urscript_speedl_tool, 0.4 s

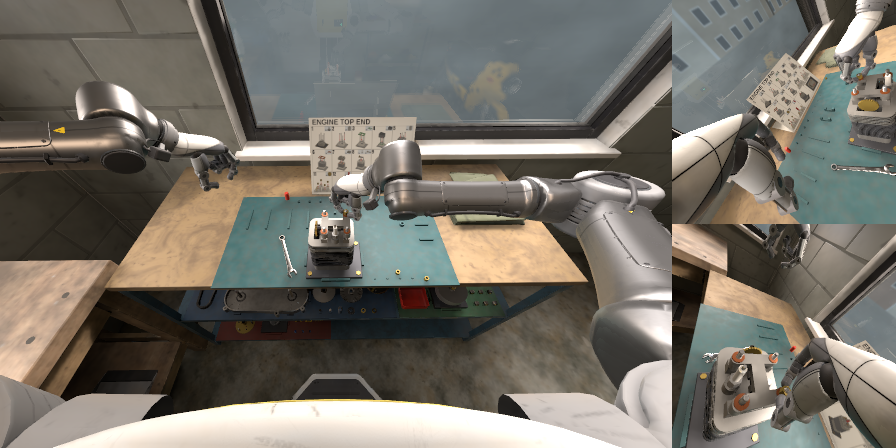R 28 463 422, 0 100 2, -78 -1 63, 3, tips 17 37 122, 19 66 124, 7 47 72, -11 45 64. L -287 371 448, 0 100 0, -58 0 -81, 13, tips 16 -30 123, 18 -72 124, 7 -47 80, -11 -44 71. Base. Head 0 50. Camera 668, 0 77 64, 100 0 0

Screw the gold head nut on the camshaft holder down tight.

speedl(in_tool([-0.002, 0.003, 0.001, 0.00, 0.04, -1.75]), a=5) # right
rq_move(235) # right
set_thumb([-0.001, -0.006, 0.000]) # right
set_index([-0.003, 0.008, 0.000]) # right
set_middle([0.000, 0.000, 0.000]) # right
set_ring([0.000, 0.000, 0.000]) # right
speedl(in_tool([-0.002, 0.001, 0.001, 0.00, 0.00, 0.00]), a=5) # left
rq_move(223) # left
set_thumb([0.000, 0.000, 0.000]) # left
set_index([0.000, 0.000, 0.000]) # left
set_middle([0.000, 0.000, 0.000]) # left
set_ring([0.000, 0.000, 0.000]) # left
set_base([0.000, 0.000, 0.000])
set_head([0.00, 0.00])
